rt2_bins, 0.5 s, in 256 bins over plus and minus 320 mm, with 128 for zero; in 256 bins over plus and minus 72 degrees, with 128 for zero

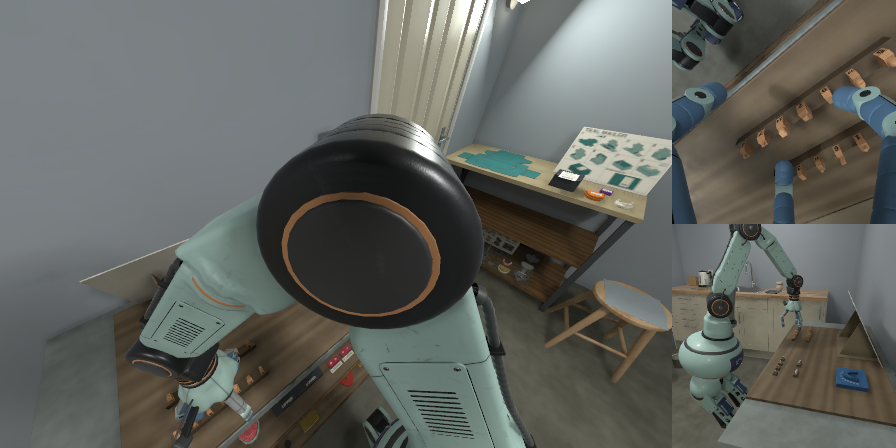R 300 234 79, -1 0 -100, 93 36 0, 94, tips 0 -60 147, 45 26 147, -45 26 147. Base. Camera 41 154 650, 60 -51 -61, -64 -77 0

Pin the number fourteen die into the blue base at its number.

0 130 125 128 127 128 66 158 128 134 128 122 124 128 134 124 128 128 128 128
